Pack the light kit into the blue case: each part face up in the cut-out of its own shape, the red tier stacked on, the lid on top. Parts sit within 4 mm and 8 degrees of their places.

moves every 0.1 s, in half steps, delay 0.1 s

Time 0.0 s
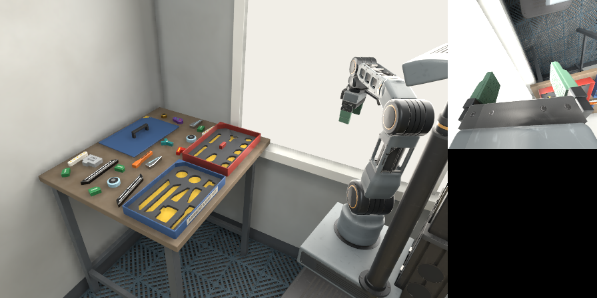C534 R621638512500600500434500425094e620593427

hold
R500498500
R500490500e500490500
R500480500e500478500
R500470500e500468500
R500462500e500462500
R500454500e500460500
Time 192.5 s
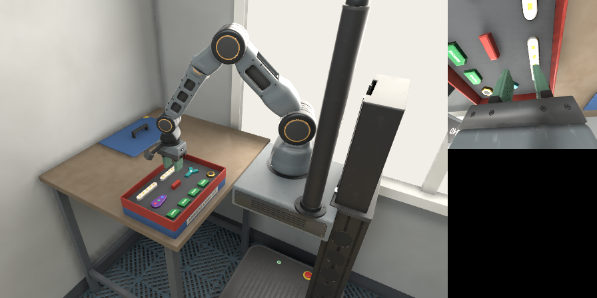C534 R453676484501600499413501550038e503560474

R468500614
R470500613
R470500613
R468500614500502500500
R468500614
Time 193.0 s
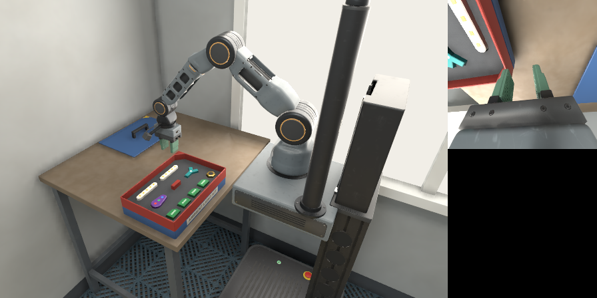C534 R444676515501600499413501550038e500570490

R467502612
R469502611502500502500
R472500601
R476500584
R480500561
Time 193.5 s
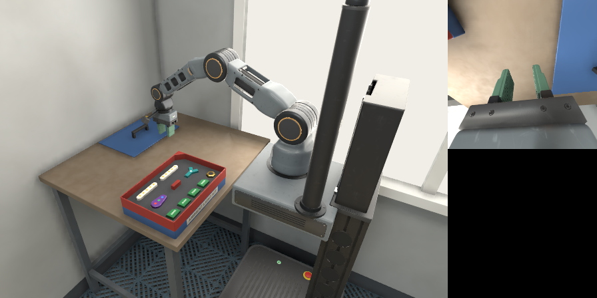C534 R436676545500600499414501551038e497589503

R487500538
R495500519
R497500507
R498500502
hold
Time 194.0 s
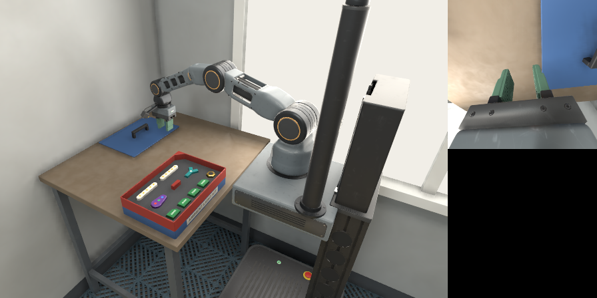C534 R434676553500600499414500551038e497595506

hold
B504500500
B515500500
B529500500
B542500500
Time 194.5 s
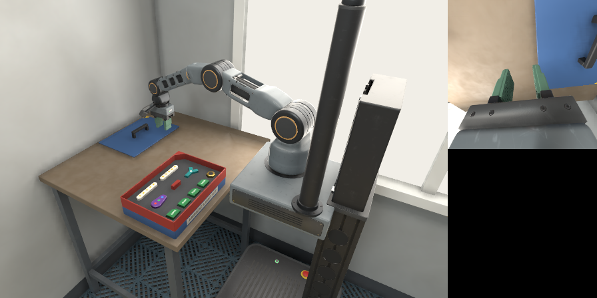C534 R428676556500600500414500551038e491595509

B551500500
B555500500
B554500500
B547500499
B536500499
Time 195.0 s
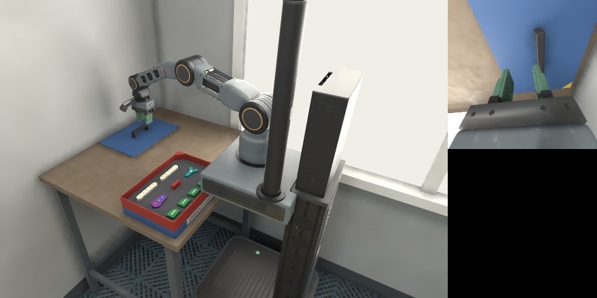C534 R403676571500600499414500551038e467595523

B521500500
hold
hold
hold
hold
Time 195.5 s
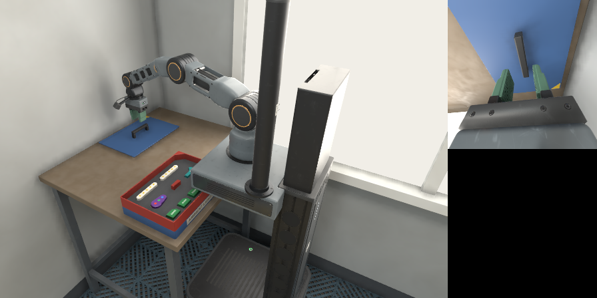C534 R399676573500600499414500551038e462595526

hold
hold
hold
hold
hold
R500506500
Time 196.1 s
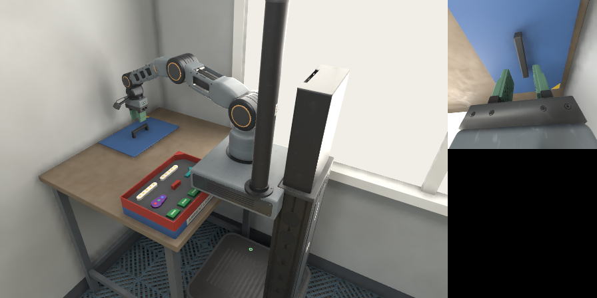C534 R399676573500600499414500551038e462595526

R500514500
R500524498
R500534498
R500544500
R500548500
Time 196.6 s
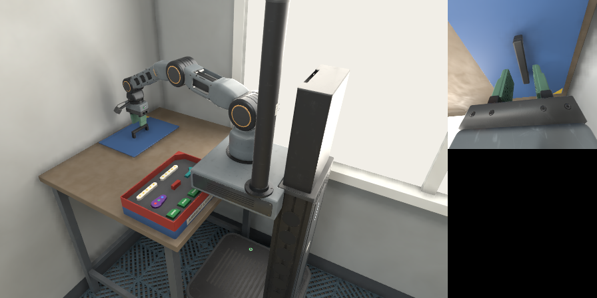C534 R399684573500600499414500551038e461600526

R498546500
R500540500
R500528500
R500516500
hold
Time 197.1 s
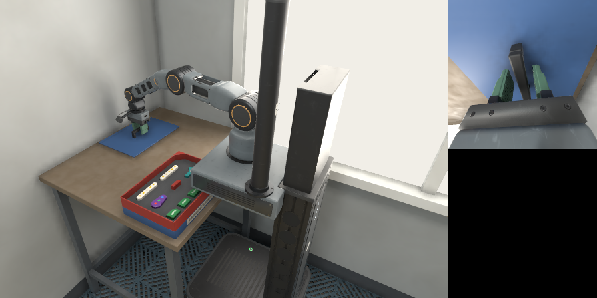C534 R399693573500600499414500551038e460608527

R500502500
R500500500500500500462
hold
hold
hold
hold
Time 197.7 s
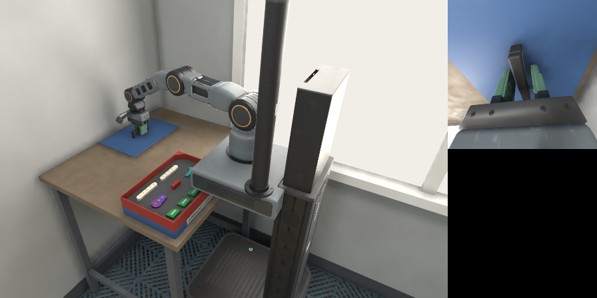C534 R399694573500600499414500551023e460608527

hold
hold
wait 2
R500494500
R500484500
R501466496
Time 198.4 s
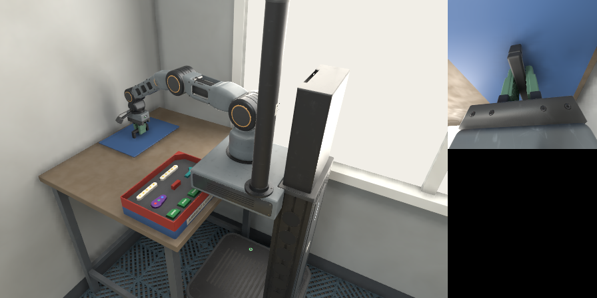C534 R399692573500600499414500551016e461607527

R503452490
R508442473
R514440454
R519440433
R525442418
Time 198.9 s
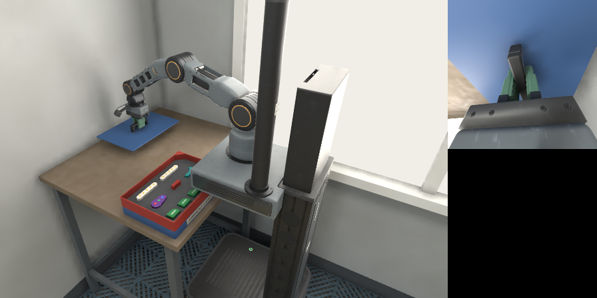C534 R402678563500600500414500551016e463586521

R525446408
R527456403
R528470401
R528484401
R527492403
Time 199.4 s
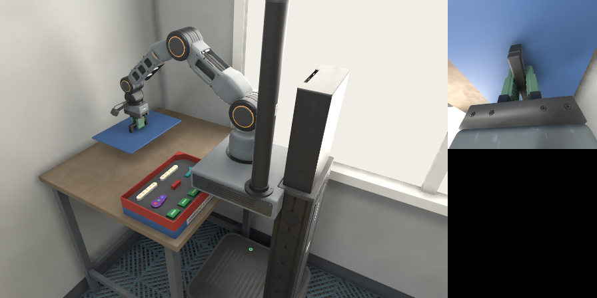C534 R408668539500600500414500551016e468565507

R527496403
R529498403500498500500
R528498401
R526498401
R527500403
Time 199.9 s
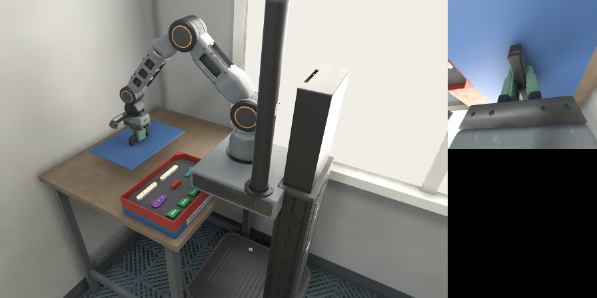C534 R416668509500600500413499550016e473556493

R527500405
R527498407
R523498418
R519498433
R512498454
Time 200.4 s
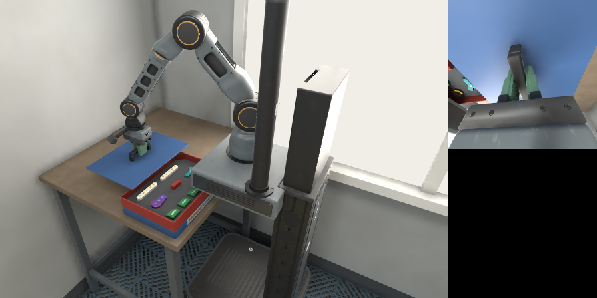C534 R423668485500600500413500550016e476551482

R506498473
R502498488
hold
R500498500
hold
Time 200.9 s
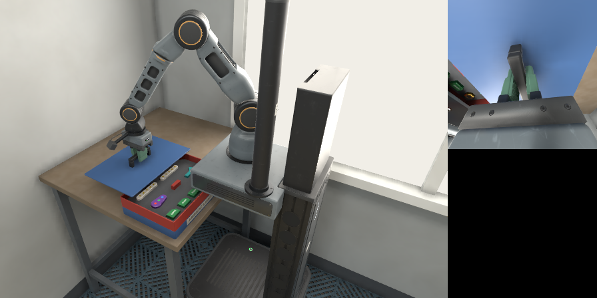C534 R424668481500600500413500550016e476551480

hold
B492500500
B478500500
B463500500
B453500500
B447500500
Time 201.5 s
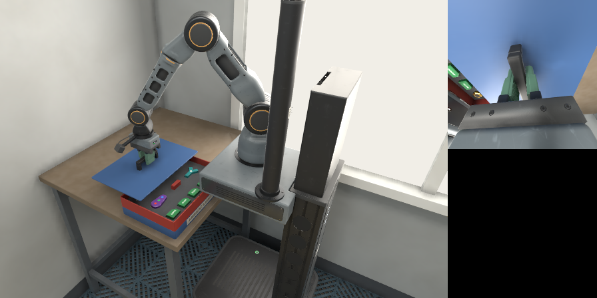C534 R437668474500600500413500550016e489551473

B446500499
B449500499
B457500500
B470500500
B485500500
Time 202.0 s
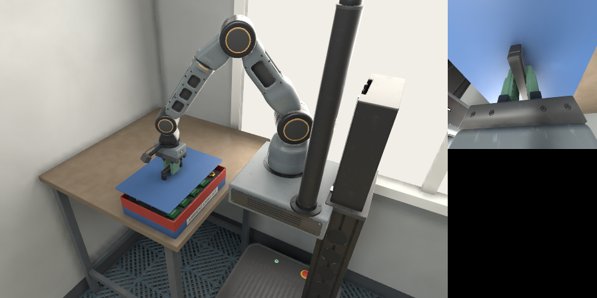C534 R458667461500600500413500550016e511551461

hold
hold
hold
hold
hold
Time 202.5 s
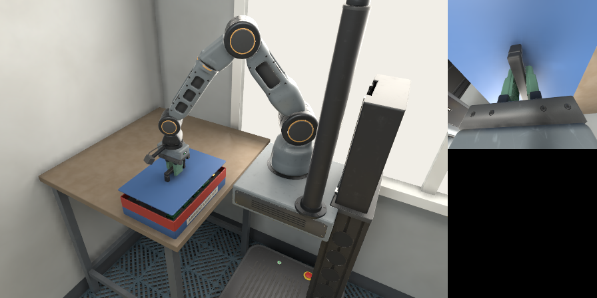C534 R459668461500600500413500550016e511551460

hold
hold
R502506500
R502514502
R502522502
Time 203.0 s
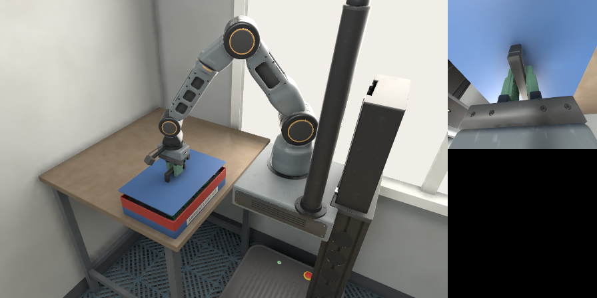C534 R459670461500600500413500550016e510552460

R500526500
R500522500
R500516500
R502510500
R502506500
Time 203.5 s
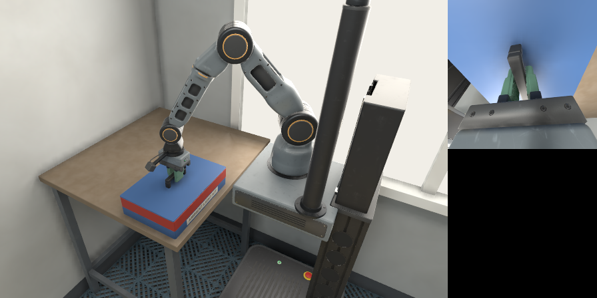C534 R459675461500600500413500550016e507555460

hold
hold
R500506500500500500514
hold
hold
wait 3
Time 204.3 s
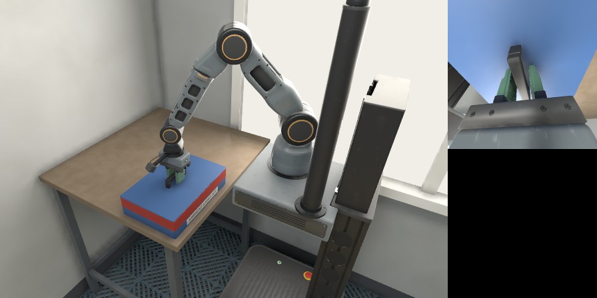C534 R459676461500600500413500550030e506555461

R502494500
R502484500
R500464500
R500440500
R510426501
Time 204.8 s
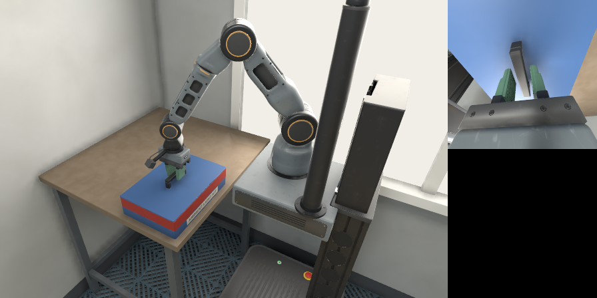C534 R459668461500600500413500550030e512551460

R526424498
R544438498
R558460496
R556480496
R540492498
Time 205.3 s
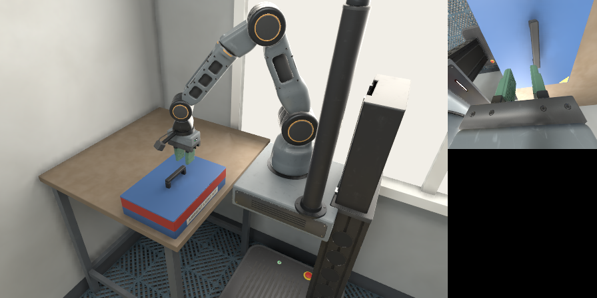C534 R471653460499600500413499550030e529541460

R522498499
R508500499
hold
hold
hold
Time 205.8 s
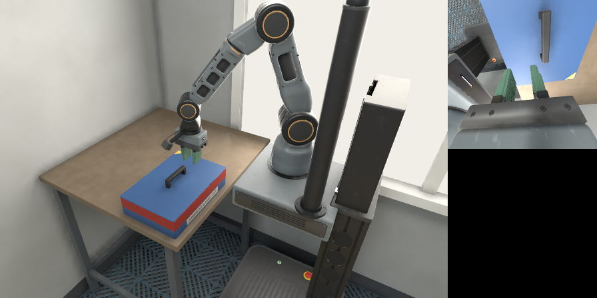C534 R474653460500600500413500550030e531541459

hold
hold
hold
hold
hold
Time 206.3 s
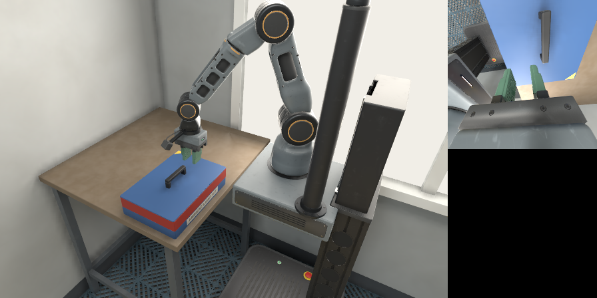C534 R474653460500600500413500550030e531541459

done
